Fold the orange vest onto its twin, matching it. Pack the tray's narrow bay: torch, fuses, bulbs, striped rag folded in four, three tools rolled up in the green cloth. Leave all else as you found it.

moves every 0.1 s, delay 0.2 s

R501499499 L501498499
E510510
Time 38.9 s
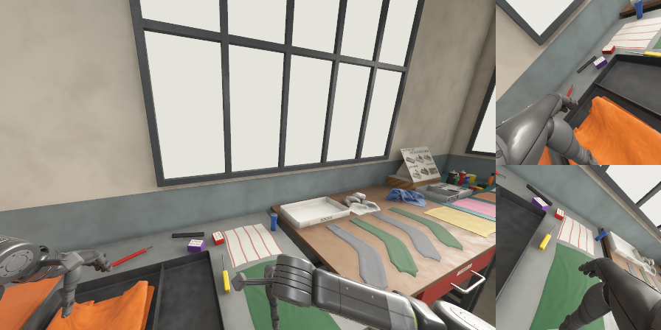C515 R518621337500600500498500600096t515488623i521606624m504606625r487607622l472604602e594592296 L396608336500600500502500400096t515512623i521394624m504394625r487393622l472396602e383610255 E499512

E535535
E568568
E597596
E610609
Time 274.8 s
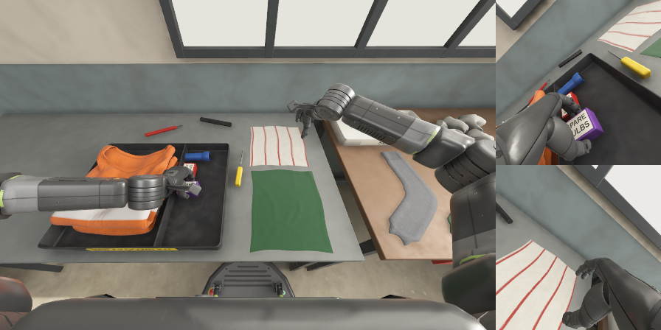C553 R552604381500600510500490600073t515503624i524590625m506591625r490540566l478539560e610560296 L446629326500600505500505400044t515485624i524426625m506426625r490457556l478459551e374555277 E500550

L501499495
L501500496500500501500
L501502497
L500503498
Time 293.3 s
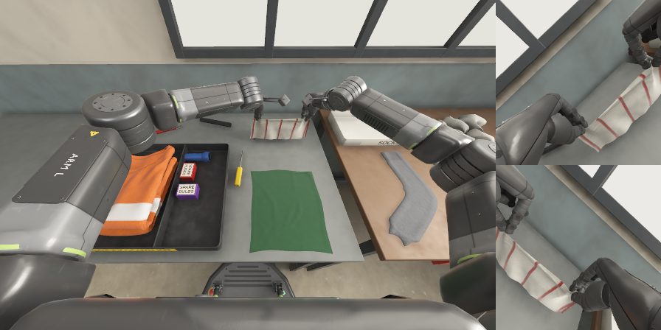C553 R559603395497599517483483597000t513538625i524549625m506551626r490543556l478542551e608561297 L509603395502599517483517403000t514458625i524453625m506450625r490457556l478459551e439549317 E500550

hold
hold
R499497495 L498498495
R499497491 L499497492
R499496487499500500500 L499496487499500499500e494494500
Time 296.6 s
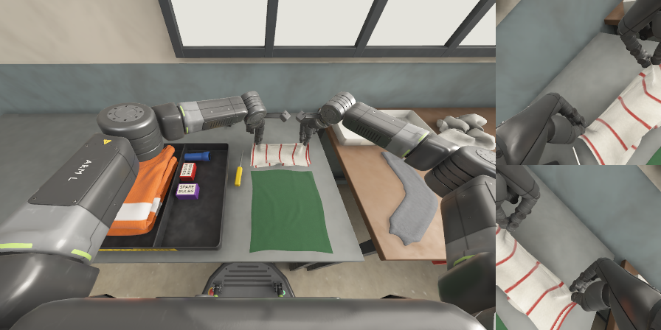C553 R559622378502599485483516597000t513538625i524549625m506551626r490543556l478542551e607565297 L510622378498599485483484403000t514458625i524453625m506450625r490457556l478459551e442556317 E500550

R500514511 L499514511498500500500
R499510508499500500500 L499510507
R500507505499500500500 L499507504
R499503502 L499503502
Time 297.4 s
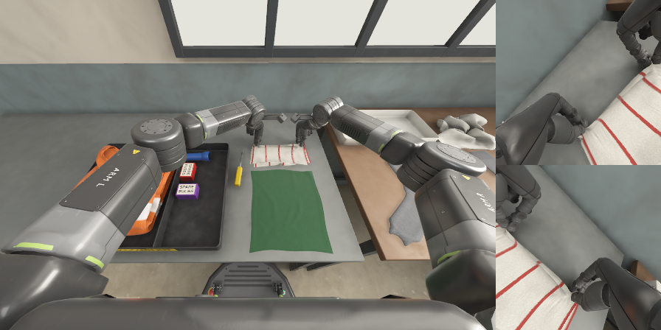C553 R558631385503598479483521596000t513538625i524548625m506551626r490543556l478542551e598568303 L510632385497598480483480404000t514458625i524453625m506450625r490457556l478459551e453563315 E500550

R500499500501500500500t506534483i495485493m498485490r500500501l500500501 L498498500501500500500t505469484i495513494m499513492r500500501l500500501
R500498501502500500500t504515493i499500499m499498496r500500503l500500503 L499498501502500500500t503488494i500496501m500500497r500501502l500500503
R499498501502500500500t502493499i501515501m500514499r500498508l501498506 L499498501502500500500t502511499i501483501m500485499r500502505l501502507
R499498501502500500500t502483500i501521500m500519500r500498505 L499499501502500500500t501521500i501480500m500480500r500502508l501502504
R499499501502500500500t501479501i500521499m500519500r500499503l500499503 L499499501502500500500t501523501i500479499m500481501l500501502
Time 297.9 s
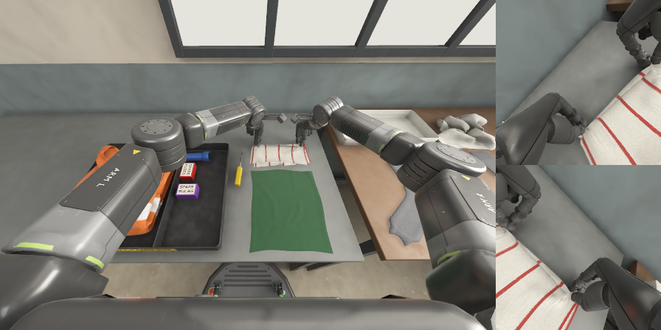C553 R559632386503598481483519597000t513540624i524551626m506553625r490542558l478542553e598568302 L510632386497598481483481403000t514457624i524450626m506447625r490457557l478459553e452563316 E500550

R499498501503500500500t500488500i499511499m500509500r500500502l500500502 L499499501502500500500t500513501i499488499m500491501r500501505l500500502e501505498
R499498501t500497500i499503500m500502500 L499498501502500499500t500503500i500496500m500499500r500500502e500507499
R499498502502500501500r500500502l500500502 L499498501503500499500r500500501e499507499
R499499502502500501500i500499500m500499500r500500502 L499498501i500501500l501500501
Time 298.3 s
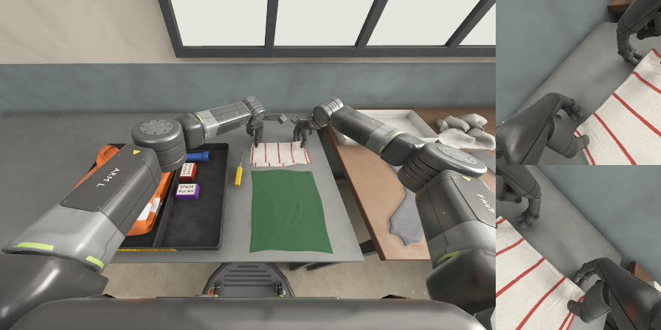C553 R559632387503599484483517597036t515522624i524572625m506573625r490541563l478540557e599568302 L510632387497599483483483403036t515478624i524428625m506427625r490459565l478461557e452563315 E500550

R499498502503500500500i500499500 L499499501502500500500
R499499501503500500500l501499501 L499499502502500500500l500500501
R499499501 L500499501503500500500
R499499501502500500500 L499498501
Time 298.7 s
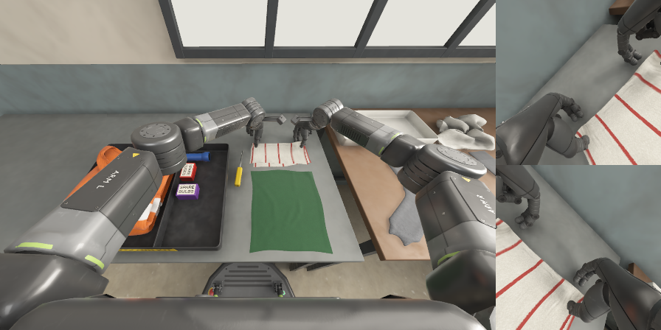C553 R559632388502599487483514598035t515522624i524572625m506572625r490541565l478540559e599569302 L510632388498599486483486402034t515478624i524429625m506429625r490459566l479461559e451565315 E500550

R499498501502500500500 L499498501502500500500
hold
hold
hold
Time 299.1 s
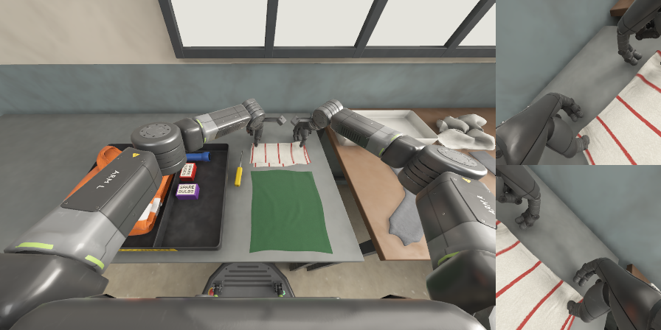C553 R558632389502599489483511598034t515522624i524571625m506572625r490541566l479539560e599569302 L510632389497599489483489402034t515478624i524429625m506429625r490459566l478461559e451565315 E500550

R499493501503499501500t500497500i500503500m500503500 L499494500503500499500
R498488503505497501500t500495500i500505500m500505500 L499489502505499498500
R498481505507496501500t500496500 L497482505507498498500
R497477505508494502500 L496476505508497498500
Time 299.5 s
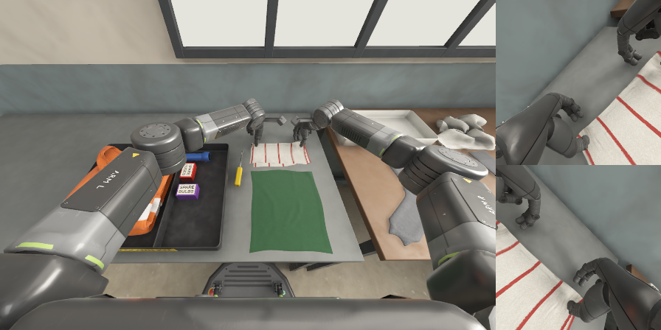C553 R558631389502600491482509598036t515521624i524572625m506572625r490541566l479539560e600569301 L510632389498600491483490402034t515478624i524429625m506429625r490459566l478461559e451565315 E500550

R494478502506489502500 L489469503506496499500
R491482497503484501500 L480465500503494499500
R489486493501482500500 L469466498500493500500e472480502
R489489491500482500500 L461470498499493500500e466481499
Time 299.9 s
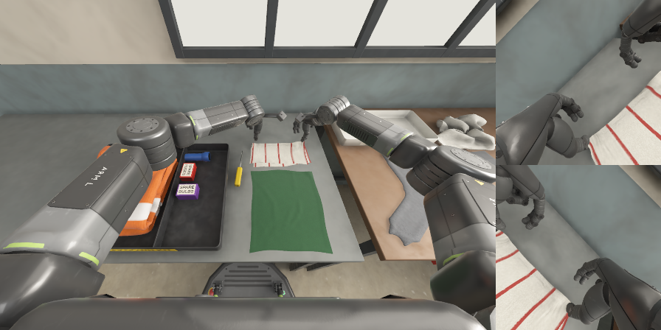C553 R557623391500600500470499595044t515518624i524576625m506577625r490541566l479539560e603567300 L508621392500600501488501401034t515478624i524429625m506429625r490459566l478461559e442560316 E500550

R488492490500483500500 L455474498499494500500e463484497
R488493490500483500500 L453477497500494500500e461488494
R488494489500483500500 L452480497500494500500e464490493
R489495489500484500500 L452482497500495500500e466491492
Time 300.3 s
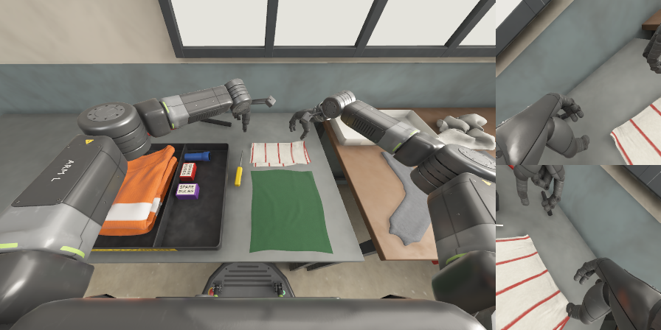C553 R553620389500600501451499587044t515518624i524576625m506577625r490541566l479539560e604567299 L494611391500600501496501400034t515478624i524429625m506429625r490459566l478461559e431554316 E500550

R489496490500484500500 L451485498499495500500e466492489
R489497490500484500500 L450488498499494500500e467494488
R488498490500484500500 L449490499500494500500e468496487
R489499490500483500500 L449493499500494500500e470498486
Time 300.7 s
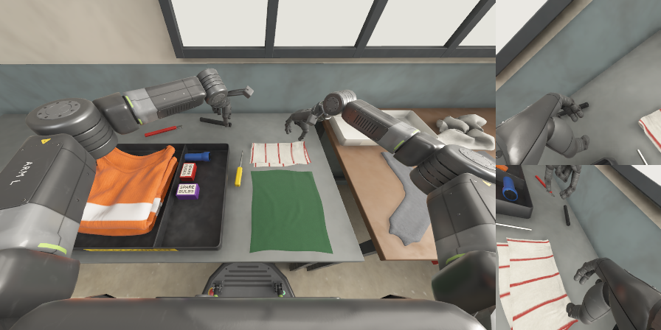C553 R549618385499600501430499571044t515518624i524576625m506577625r490541566l479539560e603567300 L473604391500600500505500400034t515478624i524429625m506429625r490459566l478461559e413549311 E500550

R489498491500483500500 L448495500501494500500e471499485
R489499492500484500500 L449496501501494500500e474499485
R489501491499484499500 L448497501502494500500e475500485
R490500492500485500500 L449496502502494500500e476500483
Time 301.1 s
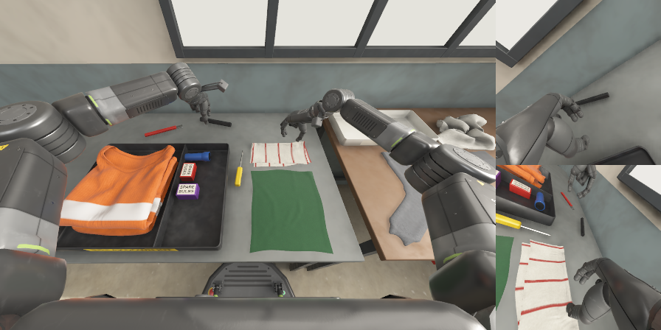C553 R544618381499600501416499554044t515518624i524576625m506577625r490541566l479539560e601568301 L453601391501600501513501401034t515478624i524429625m506429625r490459566l478461559e401549305 E500550

R490500492500485500500 L449497502503494501500e479501485
R491501492500486500500 L449498502503494501500e480501484
R491502492500486500500 L450498503503494501500e483501486
R491502493500486500500 L449498503504494501500e483501485
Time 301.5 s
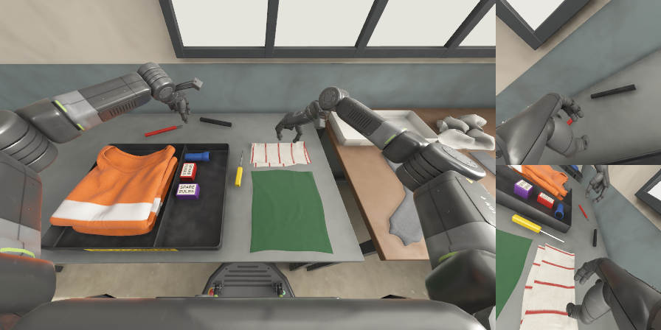C553 R541618379500600501407499537044t515518624i524576625m506577625r490541566l479539560e598569303 L435600392500600504520504402034t515478624i524429625m506429625r490459566l478461559e394549300 E500550

R492503493500486500500 L450498504504494501500
R492503493500487500500 L451498504504495502500
R493503494500489500500 L457498504504496502500
R494503495500491500500 L463498503503496501500
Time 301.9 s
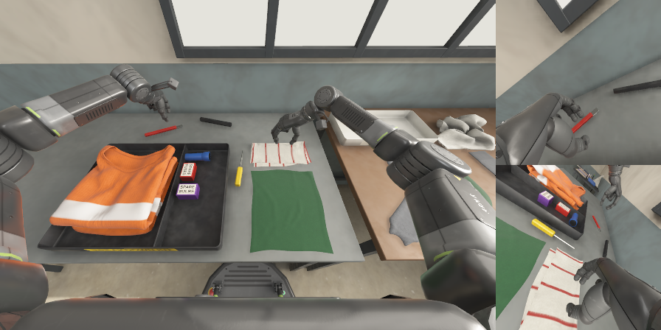C553 R537620376500600500401500516044t515518624i524576625m506577625r490541566l479539560e594570305 L412600394498600509529509405034t515478624i524429625m506429625r490459566l478461559e386549293 E500550

R496502496500494500500 L473498502502497501500
R498502497500496500500 L481498501502498501500
R500501498500498500500 L491499500
hold
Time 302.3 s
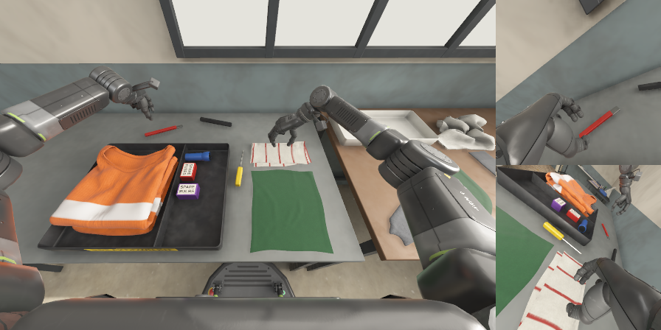C553 R535621374500600500400500505044t515518624i524576625m506577625r490541566l479539560e591570306 L399600395496599512533513406034t515478624i524429625m506429625r490459566l478461559e384550291 E500550

hold
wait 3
R502499499 L503498499
hold
hold
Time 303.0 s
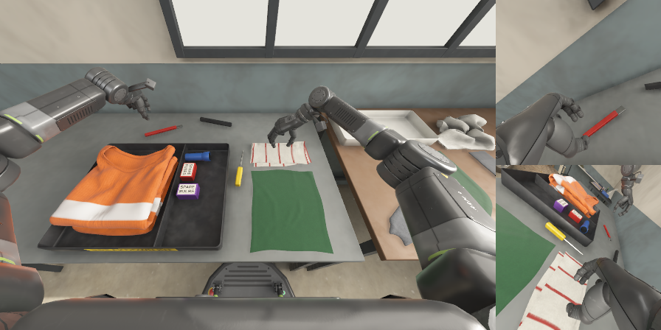C553 R535622374500600500400500503044t515518624i524576625m506577625r490541566l479539560e591571306 L397600396496599513533514407034t515478624i524429625m506429625r490459566l478461559e384550290 E500550

hold
R501502500
R500505500500501500500
R500510501500502500500
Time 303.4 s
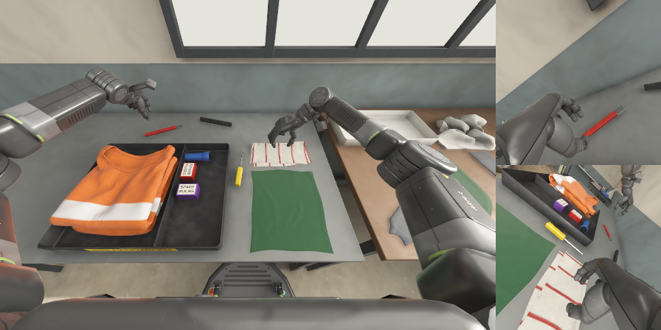C553 R535622374500600500400500503044t515518624i524576625m506577625r490541566l479539560e591571306 L397600396496599513533514407034t515478624i524429625m506429625r490459566l478461559e384550290 E500550

R500512502500503500500
R500514502500504500500
R499513501500503500500
R499511501500503500500e497502501
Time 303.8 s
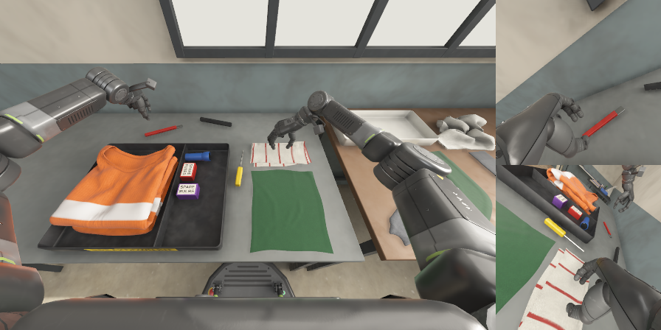C553 R535627375500600500400500507044t515518624i524576625m506577625r490541566l479539560e590573306 L397600396496599513533514407034t515478624i524429625m506429625r490459566l478461559e384550290 E500550

R499508501
hold
hold
hold
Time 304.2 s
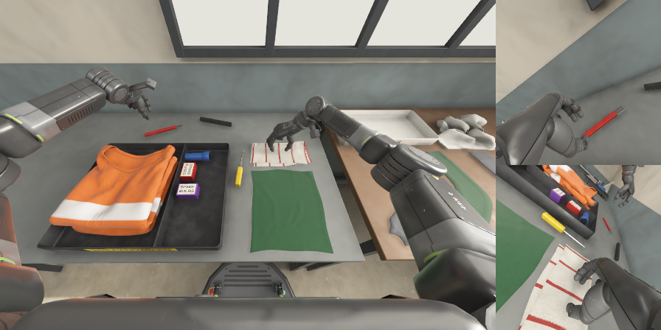C553 R534630376500600500400500510044t515518624i524576625m506577625r490541566l479539560e589574306 L397600396496599513533514407034t515478624i524429625m506429625r490459566l478461559e384550290 E500550

hold
R501500499
R501501499
R501501499
R501501499
hold
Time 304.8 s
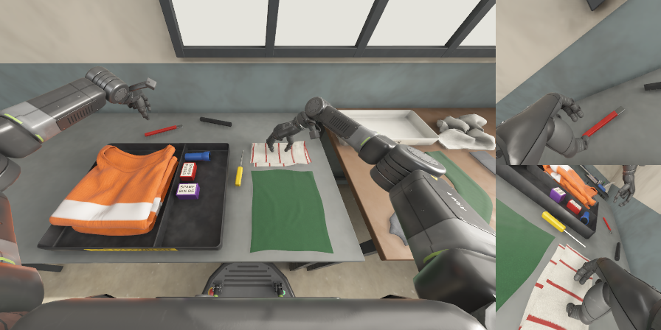C553 R534631376500600500400500510044t515518624i524576625m506577625r490541566l479539560e589574306 L397600396496599513533514407034t515478624i524429625m506429625r490459566l478461559e384550290 E500550

R501501499
R501501499
hold
R500501499
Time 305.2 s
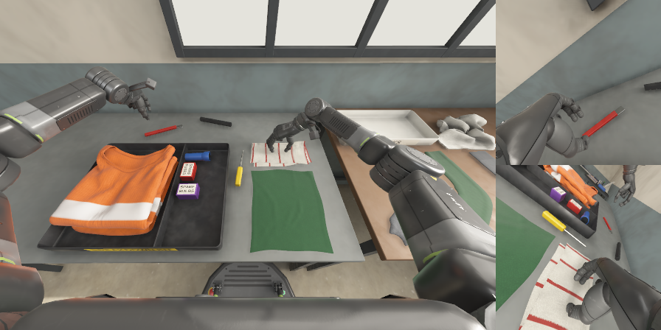C553 R534632376500600500400500510044t515518624i524576625m506577625r490541566l479539560e588574306 L397600395496599513533514407034t515478624i524429625m506429625r490459566l478461559e384550290 E500550

hold
R501501499
R501501499
hold
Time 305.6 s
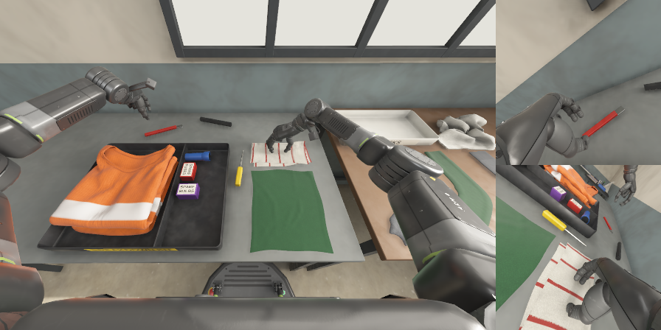C553 R534632376500600500400500510044t515518624i524576625m506577625r490541566l479539560e588575306 L397600395496599513533514407034t515478624i524429625m506429625r490459566l478461559e384550290 E500550

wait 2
R502499498
R502500498500498500500
R503501497500496500500
R503501497500496500500
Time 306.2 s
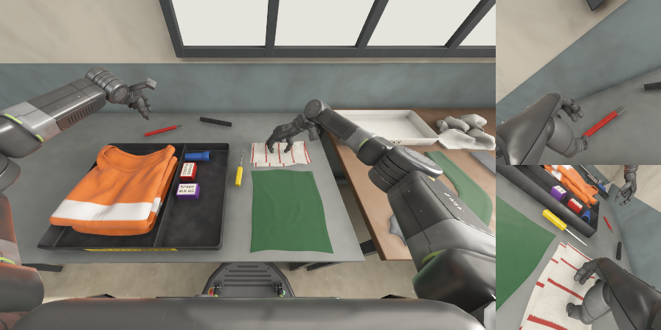C553 R534633376500600500400500510044t515518624i524576625m506577625r490541566l479539560e588575306 L397600396496599513533514407034t515478624i524429625m506429625r490459566l478461559e384550290 E500550

R503501497500496500500
R503501497500496500500
R503501497500496500500t500499500
R504501497500496500500
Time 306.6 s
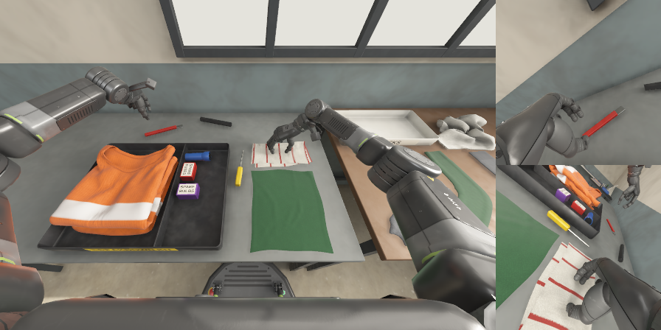C553 R535633375500600500400500505044t515518624i524576625m506577625r490541566l479539560e588575307 L397600396496599513533514407034t515478624i524429625m506429625r490459566l478461559e384550290 E500550

R503501498500497500500
R502501498500498500500
Rt500498500
hold
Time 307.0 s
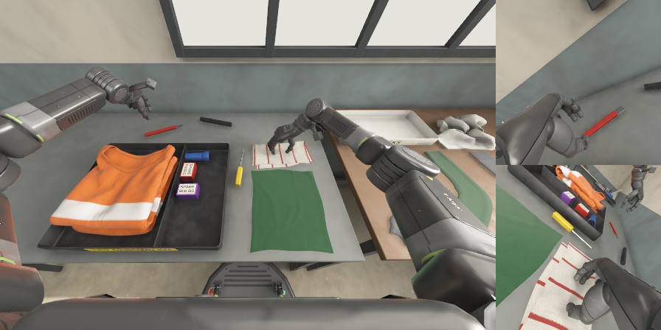C553 R536633375500600500400500499043t515518624i524576625m506577625r490541566l479539560e587575307 L397600396496599513533514407034t515478624i524429625m506429625r490459566l478461559e384550290 E500550

hold
R501497499
R502496499m500499501
R502494498500498500500
R502494498500497500500t500501500
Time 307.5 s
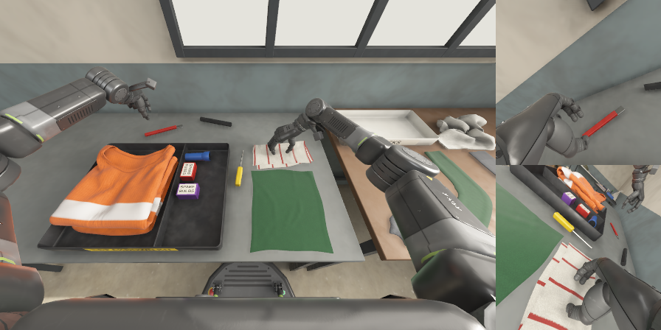C553 R536633375500600500400500499045t515517624i524576625m506577625r490541566l479539560e587575307 L397600396496599513533514407034t515478624i524429625m506429625r490459566l478461559e384550290 E500550

R503496497500495500500m500500499
R505499497499494500500
hold
hold
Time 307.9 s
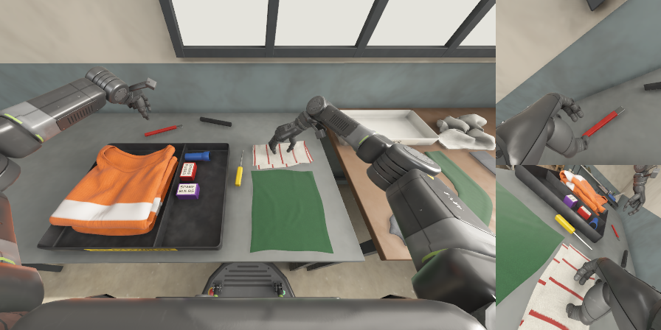C553 R537631374500600500400500495044t515517624i524576625m506576626r490541566l479539560e587574307 L397600395496599513533514407034t515478624i524429625m506429625r490459566l478461559e384550290 E500550

hold
hold
R501501499
R501502499
R501503499
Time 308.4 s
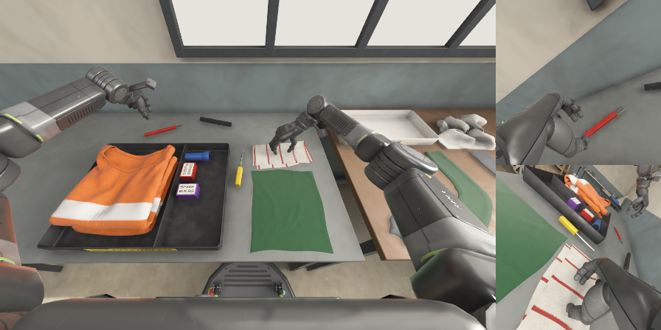C553 R538632374500600499400500491044t515517624i524576625m506576625r490541566l479539560e586574308 L397600395496599513533514407034t515478624i524429625m506429625r490459566l478461559e384550290 E500550

R501502499
R501502499
R500502499
R500503498
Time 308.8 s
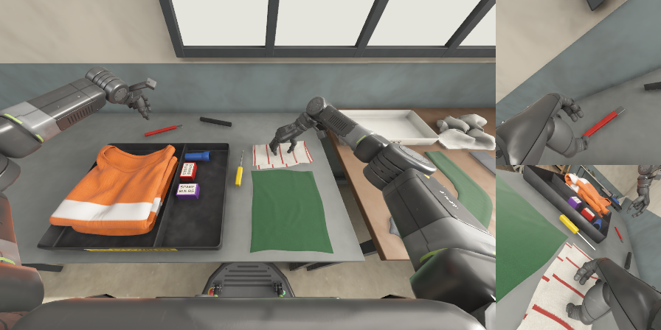C553 R538633374500600499400500491044t515517624i524576625m506576625r490541566l479539560e585574308 L397600395496599513533514407034t515478624i524429625m506429625r490459566l478461559e384550290 E500550

Rm500501501
R501503499
hold
hold
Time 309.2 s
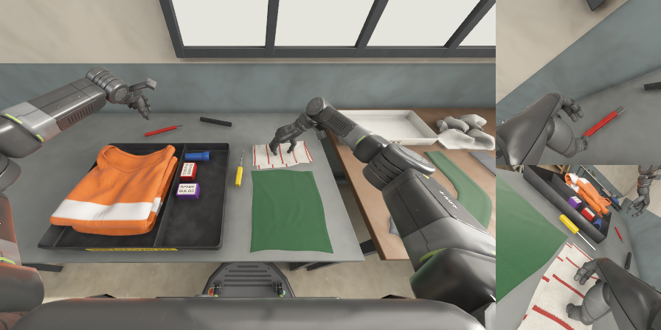C553 R537633374500600499400500491044t515517624i524576625m506575625r490541566l479539560e585574308 L397600396496599513533514407034t515478624i524429625m506429625r490459566l478461559e384550291 E500550

Rt500503500i500498500m500498500
Rt500505500i500495500m500496500
Rm500495500
R501502498t500505500i500495500m500496500
Ri500495500m500496500
Rt500504500m500496500
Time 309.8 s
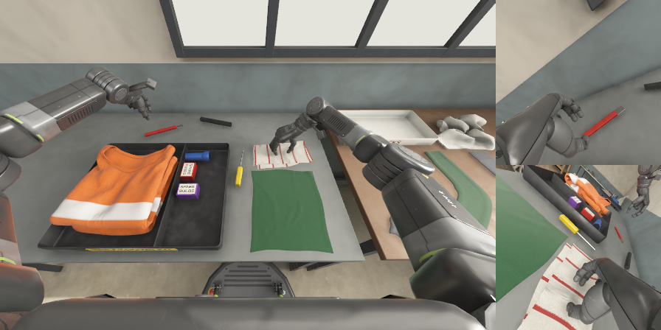C553 R537633374500600499400500491038t515519624i524572625m506572625r490541566l479539560e585574308 L397600396496599513533514407034t515478624i524429625m506429625r490459566l478461559e384550291 E500550

Rt500504500i500495500m500496500
Rt500505500i500495500m500496500
R502503499t500505500i500495500m500496500
Rt500505500i500495500m500496500
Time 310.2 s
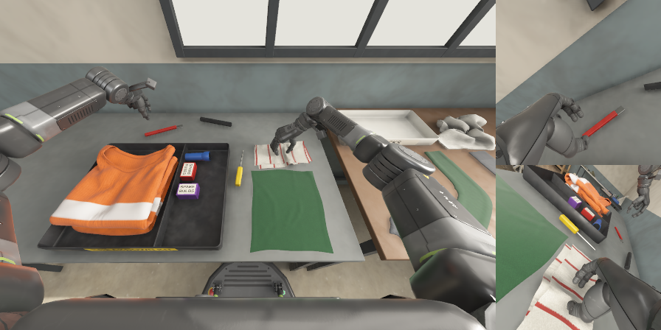C553 R537633374500600499400500491031t515522624i524568625m506567625r490541566l479539560e585574308 L397600396496599513533514407034t515478624i524429625m506429625r490459566l478461559e384550290 E500550

Rt500506500i500495500m500496500
R501503498t500506500i500494500m500496500
Rt500506500i500494500m500496500
R501502498t500506500i500494500m500496501
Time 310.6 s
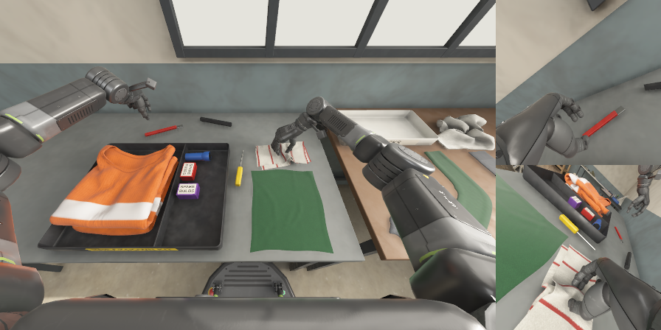C553 R538633374500600499400500492019t515527625i524561626m506562625r490541566l479539560e585574308 L397600396496599513533514407034t515478624i524429625m506429625r490459566l478461559e384550291 E500550

Rt500506499i500494499m500495500
Rt500507500i500494500m500495500
Ri500494500m500494500
R501503498t501506500i499494499m500495500
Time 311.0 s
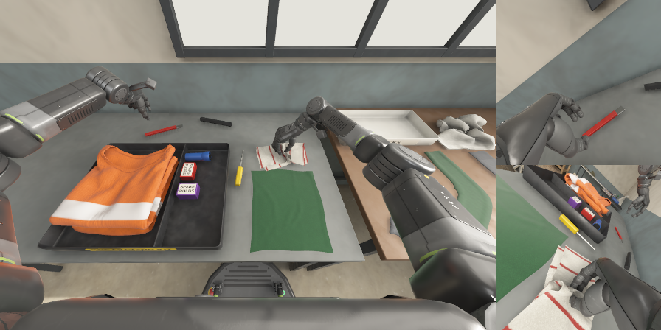C553 R537633374500600499400500491009t515532625i524555626m506557626r490541566l479539560e585574308 L397600396496599513533514407034t515478624i524429625m506429625r490459566l478461559e384550291 E500550

Rt501508499i499495498m500494499
Rt501505499
R501503499t502518494i497492497m499493496r500500499l500500499
Rt504530487i495486494m498488493r500500497l500500497
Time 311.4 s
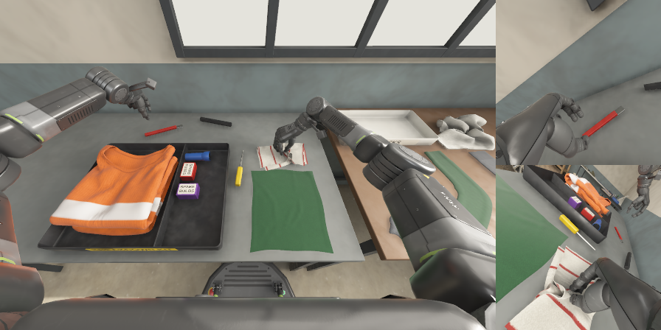C553 R537633374500600500400500491001t514535626i524550626m507551626r490541566l479539560e585574308 L397600396496599513533514407034t515478624i524429625m506429625r490459566l478461559e384550291 E500550

R501502498t505539481i493481491m498484490l501500497
Rr500500497
Rt506538481r500500497l501501498
Rm498483490l500500498
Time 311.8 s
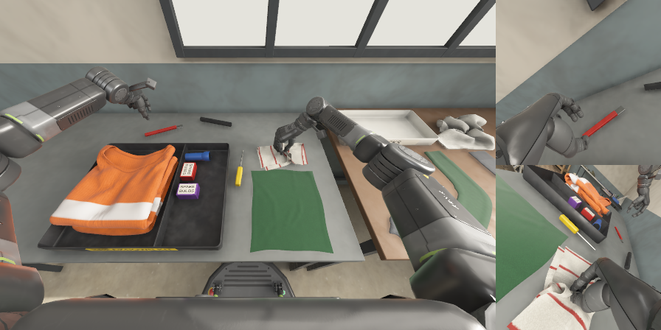C553 R537633374500600499400500491000t514537625i523549625m507551625r490540563l479539557e585574308 L397600396496599513533514407034t515478624i524429625m506429625r490459566l478461559e384550291 E500550

R501503499r500500497l500500498
Rl500500498
Rr500501497l500501498
Rl500501498
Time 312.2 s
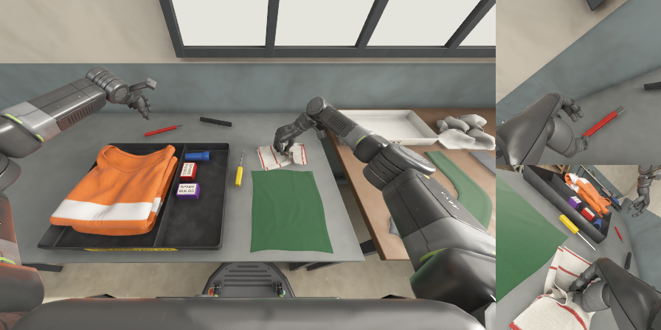C553 R537633374500600499400500491000t514537625i525548625m507551625r490540560l479539554e585574308 L397599396496599513533514407034t515478624i524429625m506429625r490459566l478461559e384550290 E500550

R501502498r500501498l500501498
hold
Rr499501499l500501499
hold
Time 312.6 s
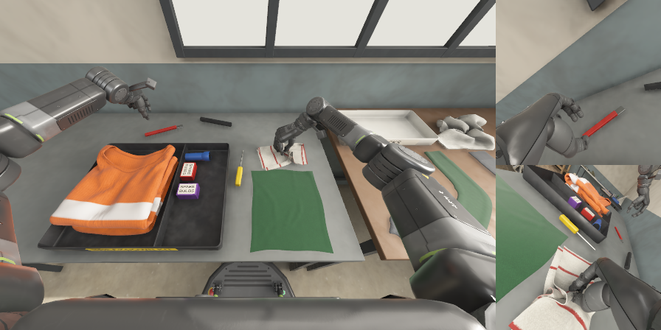C553 R537633374500600499400500491000t514537625i525548625m507551625r490541557l479541552e585574308 L397600396496599513533514407034t515478624i524429625m506429625r490459566l478461559e384550291 E500550

Rr500501499
R501503499r500501499
hold
hold
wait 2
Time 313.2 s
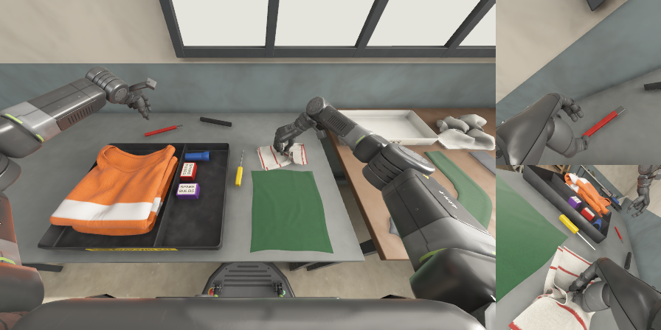C553 R537633374500600499400500491000t514537625i525548625m507551625r490543556l478542551e585574308 L397599396496599513533514407034t515478624i524429625m506429625r490459566l478461559e384550291 E500550

R501498499
R501496498
R501492498
R501487498
R501481499
R501478499
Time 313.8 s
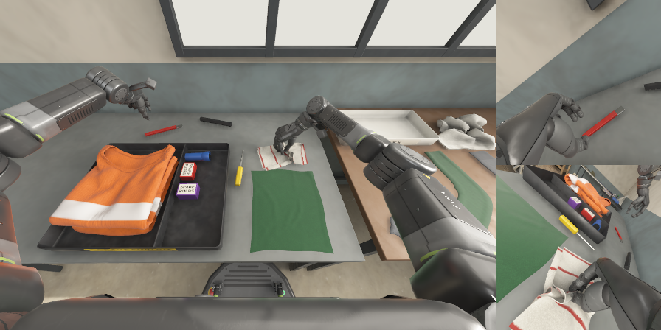C553 R537631374500600499400500491000t514537625i525548625m507551625r490543556l478542551e586574308 L397600396496599513533514407034t515478624i524429625m506429625r490459566l478461559e384550290 E500550

R500478499
R500478499
R500478498
R500477497
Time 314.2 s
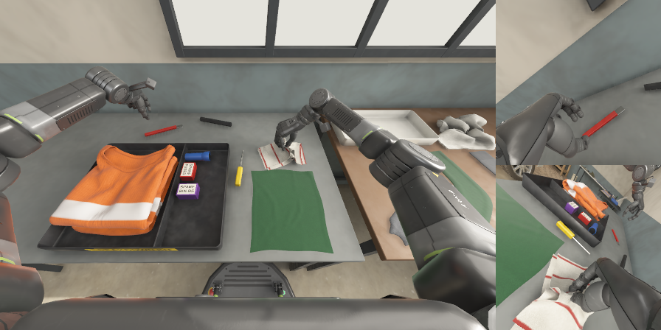C553 R537623374500600499400500492000t514537625i525548625m507551625r490543556l478542551e588570308 L397599396496599513533514407034t515478624i524429625m506429625r490459566l478461559e384550290 E500550

R499477496
R498477496
R497478496
R497479496e503489501
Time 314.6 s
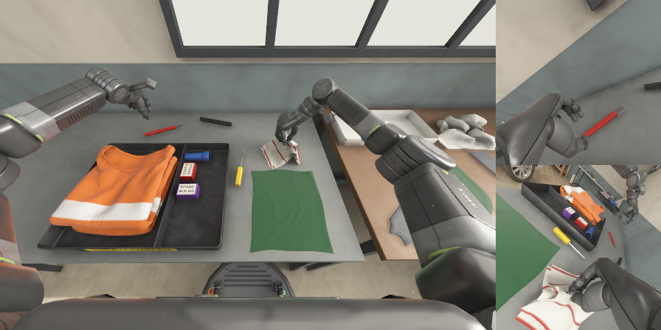C553 R537615373500600499400500491000t514537625i525548625m507551625r490543556l478542551e590567308 L397600395496599513533514407034t515478624i524429625m506429625r490459566l478461559e384550290 E500550

R496478495
R497479494
R496481494
R497485495
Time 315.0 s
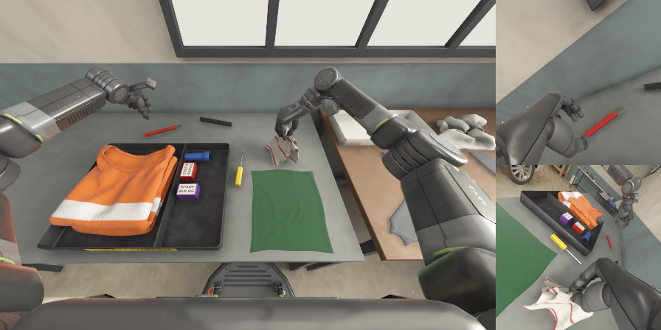C553 R536608372500600499400500492000t514537625i525548625m507551625r490543556l478542551e591564308 L397600395496599513533514407034t515478624i524429625m506429625r490459566l478461559e384550290 E500550

R498488496
R499491497
R499494498
hold
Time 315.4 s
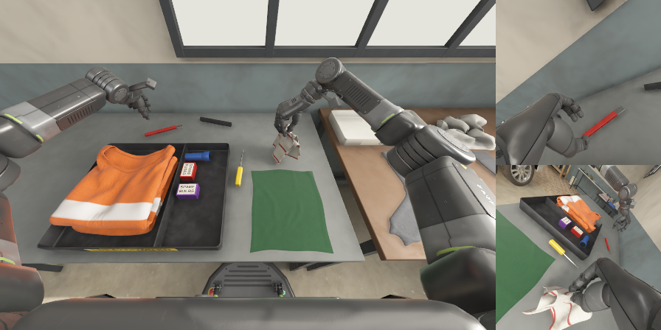C553 R534601370500600499400500491000t514537625i525548625m507551625r490543556l478542551e592562308 L397600396496599513533514407034t515478624i524429625m506429625r490459566l478461559e384550290 E500550

hold
hold
hold
hold
